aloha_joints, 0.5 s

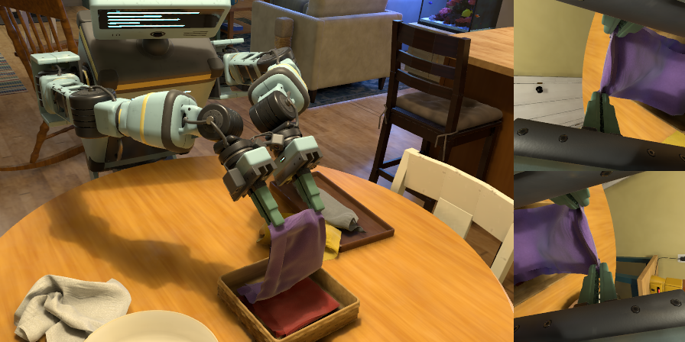R joints 133 2 -88 41 65 -53 -50, 831 -40 224, 78 13 -61, 61 6 79, 4. L joints 141 2 -111 46 75 -53 -30, 819 58 221, 79 2 -62, -61 -6 -79, 2. Torso joints 294. Base. Camera 1450 -469 717, -75 47 -47, 51 86 5
[2.467, 0.030, -1.935, 0.800, 1.305, -0.918, -0.524, 0.02, 2.314, 0.041, -1.541, 0.712, 1.133, -0.921, -0.873, 0.04, 0.294, 0.000, 0.000, 0.000]

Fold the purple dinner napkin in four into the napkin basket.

[2.364, 0.008, -1.995, 0.730, 1.122, -0.736, -0.415, 0.03, 2.223, -0.026, -1.591, 0.592, 0.972, -0.726, -0.764, 0.03, 0.294, 0.000, 0.000, 0.000]
